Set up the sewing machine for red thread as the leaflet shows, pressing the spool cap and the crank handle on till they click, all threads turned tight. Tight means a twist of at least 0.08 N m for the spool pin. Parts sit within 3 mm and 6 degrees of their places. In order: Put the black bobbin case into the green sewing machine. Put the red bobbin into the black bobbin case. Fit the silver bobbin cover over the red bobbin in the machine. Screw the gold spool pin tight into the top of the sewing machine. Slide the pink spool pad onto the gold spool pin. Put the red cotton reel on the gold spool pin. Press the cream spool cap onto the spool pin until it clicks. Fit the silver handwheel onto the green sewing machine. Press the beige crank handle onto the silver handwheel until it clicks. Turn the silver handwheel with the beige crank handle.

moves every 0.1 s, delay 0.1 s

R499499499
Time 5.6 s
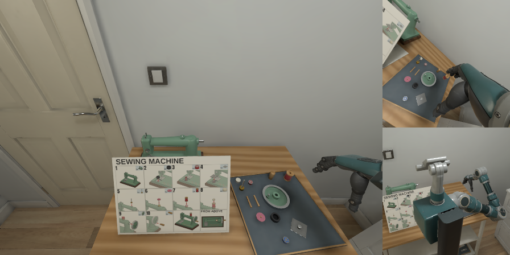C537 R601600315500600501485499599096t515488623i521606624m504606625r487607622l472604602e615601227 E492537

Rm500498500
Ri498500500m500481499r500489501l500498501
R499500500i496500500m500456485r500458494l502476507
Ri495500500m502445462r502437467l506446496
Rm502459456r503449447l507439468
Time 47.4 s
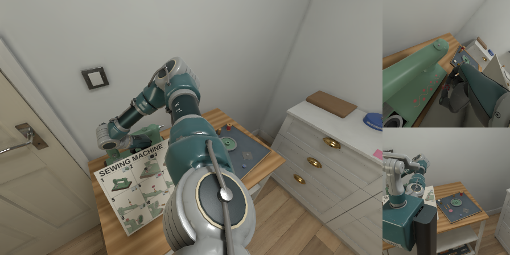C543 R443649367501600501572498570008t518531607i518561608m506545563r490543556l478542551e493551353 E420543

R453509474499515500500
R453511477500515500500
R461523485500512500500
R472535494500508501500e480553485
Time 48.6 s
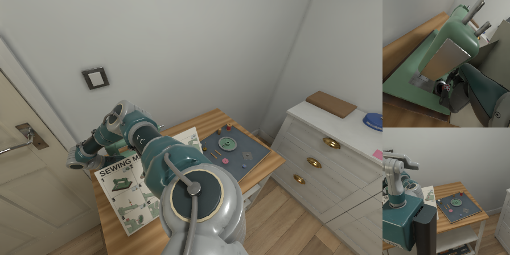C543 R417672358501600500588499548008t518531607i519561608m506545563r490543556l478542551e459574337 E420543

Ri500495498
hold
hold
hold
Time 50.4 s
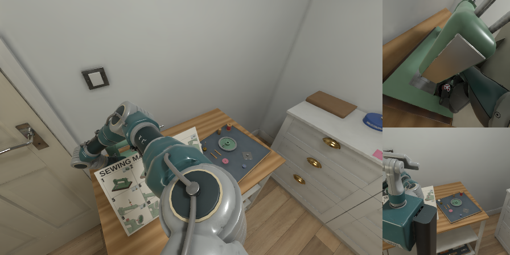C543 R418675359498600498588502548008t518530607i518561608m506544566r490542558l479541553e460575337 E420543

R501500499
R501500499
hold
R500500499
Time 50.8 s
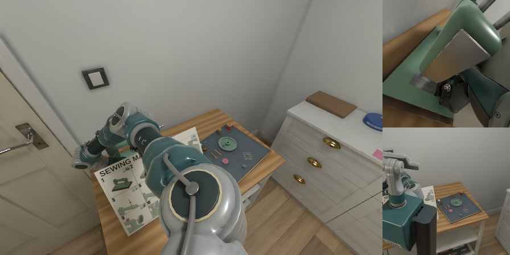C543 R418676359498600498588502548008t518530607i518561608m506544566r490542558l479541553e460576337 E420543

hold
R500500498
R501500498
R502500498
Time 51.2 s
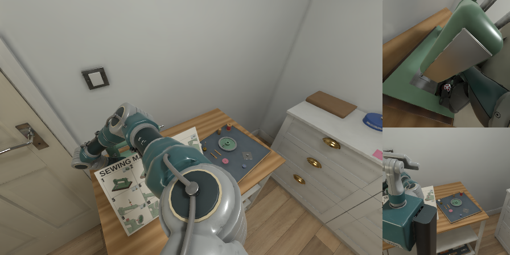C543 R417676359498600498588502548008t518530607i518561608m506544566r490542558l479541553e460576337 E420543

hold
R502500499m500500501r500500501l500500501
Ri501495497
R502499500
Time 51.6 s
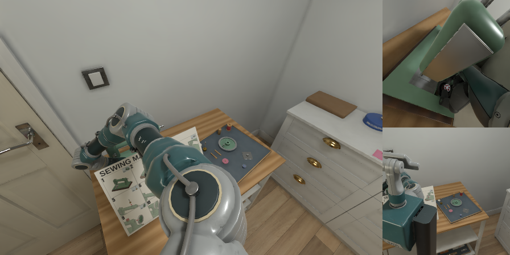C543 R418677359498600498588502548008t518530607i518561608m506544566r490542559l478540553e460576337 E420543

R501500500
Rt499502498
R500500499t499503498r500500499
Rt499502498
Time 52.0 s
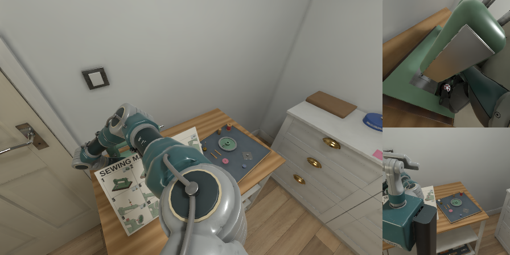C543 R418677359498600498588502548008t518530607i518561608m506544566r490542559l478540554e460577337 E420543

R501500498i501495498
R501501498t499503498i501494498m500500499l501500499
Rt499504498i501494497r500501499
R501499499t499505498i501493497m500501498r500501498l500501498
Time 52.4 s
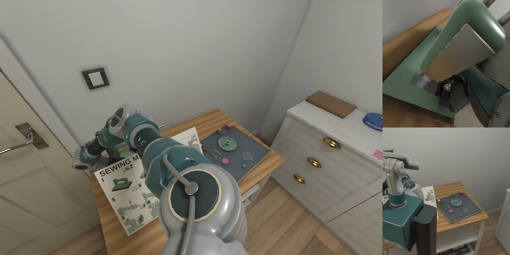C543 R417677359498600499588502548008t518530607i518561608m506544566r490542559l478540554e460577336 E420543

Rt500505497m500501498
Rm500501498r500501498
hold
hold
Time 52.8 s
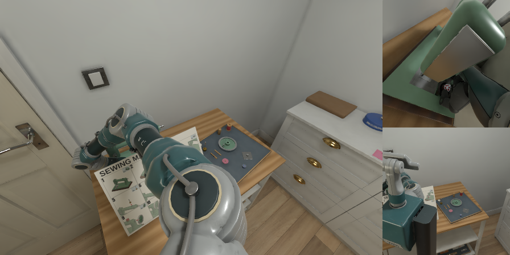C543 R417677359498600499588502548008t517530607i518561608m506545564r490543557l478541552e460577336 E420543

hold
Rt499504498i501494497m500500499l500500499
Rt500501499i501498499m500500499l500500499
Rt500499500i500501500m500500501l500500501
Rm500500501l500500501
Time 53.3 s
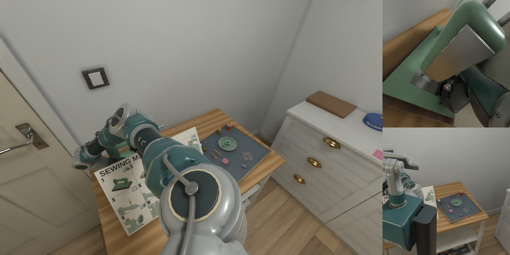C543 R418677359498600498588502548008t518530607i518561608m506545563r490543556l478541551e460577337 E420543

Rt500497500i499502500
Rt500497500i499503500
Rt500495500i499508500m500500501r500499501
Rt500497500i499508500m500499505r500498503l501498503
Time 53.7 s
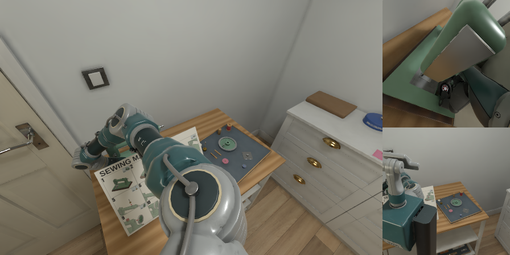C543 R418677359498600498588502548012t518527607i518563607m506545564r490543556l478541552e460577337 E420543

Ri499508500m500498507r500497505l501499503
Rm500499507r500498506l501498505
R503499499t499501499i499505501m500500505r500500504
R503499499m500500503r500500504l501499504
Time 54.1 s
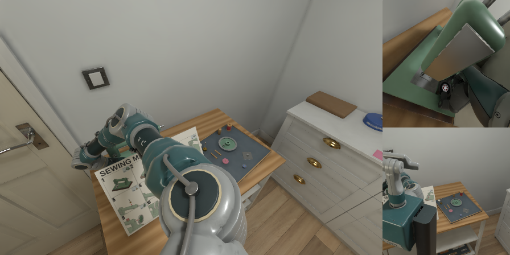C543 R417677359498600498588502548016t518525607i517568606m506543571r490540562l478539556e460577337 E420543

Ri499505502m500500502r500500502l500500502
Rr500500502l500500502
Rr500500502
R503498500t500497500i499507502
R503490500i499508502
R504479499
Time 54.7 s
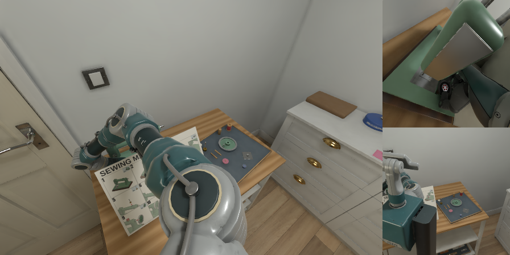C543 R417676359498600498588503548016t517525606i517569607m506544574r490540566l478539560e460576337 E420543

R505464496i500501500
R508455494i500496499
R519459503499502501500
R531469516498504502500
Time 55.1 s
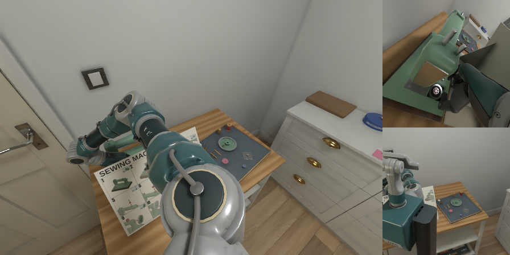C543 R419663358498600499588503548021t517523606i516574608m506544574r490540566l478539560e466568342 E420543

R540482528498506502500i500499500e539485518
R543492533498507503500
R544498534498508503500
R545500533499508503500
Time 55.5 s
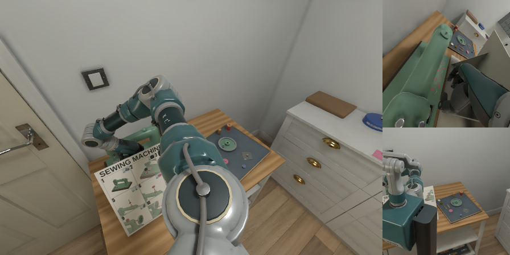C543 R432655366495600496590506542020t517523606i517571608m506544574r490540566l478539560e483562350 E420543

R547500530499508503500
R548501528500508503500
R549501527500508502500
R550501526500508502500
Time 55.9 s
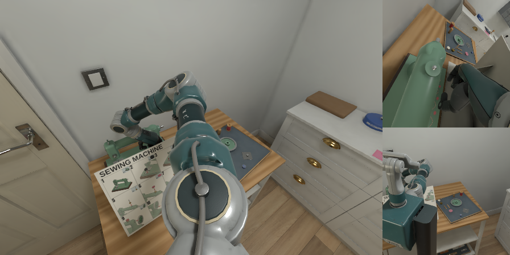C543 R453656382489599495595512530020t517523606i517571608m506544574r490540566l478539560e500561354 E420543

R551500523501508502500
R551501521501508502500
R552501519501508502500
R553501517501508502500e530498495
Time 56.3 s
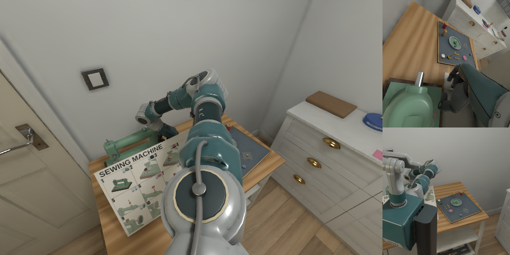C543 R474657393486599497597515518020t517523606i517571608m506544574r490540566l478539560e515559354 E420543

R554501515501507501500e530498494
R554501513502507500500e527499493
R555502510502507500500e524497493
R555502508501507500500e523496493
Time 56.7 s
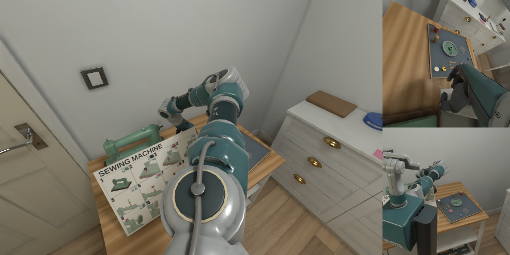C543 R496656400484599501598516508020t517523606i517571608m506544574r490540566l478539560e529557351 E420543

R555502505501506499500e522497493
R555502503501506499500e521497493
R555502501501506498500e519497492
R555502499501505498500e517497492
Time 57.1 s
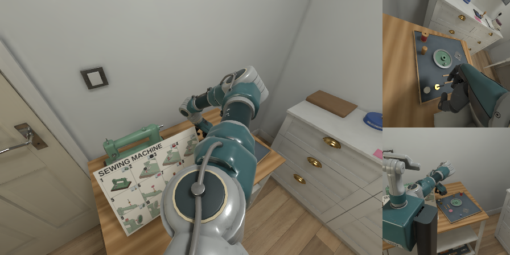C543 R520658404484599504599516499020t517523606i517571608m506544574r490540566l478539560e540555348 E420543

R554503495501504497500e515498493
R554504493501504497500e514499493
R553504490500504497500e514501493
R553504488499503496500
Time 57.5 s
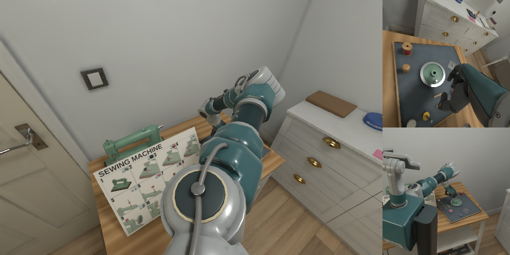C543 R543660403488599506599512492020t517523606i517571608m506544574r490540566l478539560e548554344 E420543

R552506485498502495500
R550507482498501495500
R548510480497501495500
R546513481497501495500
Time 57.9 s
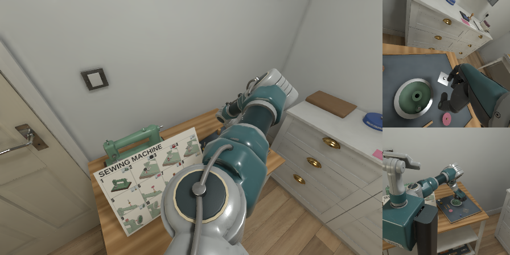C543 R566664398494600504599506489020t517523606i517571608m506544574r490540566l478539560e553554340 E420543

R531518487498500496500
R516523492e528554473
R506523494499500499500e516550478
R501515496e503533491
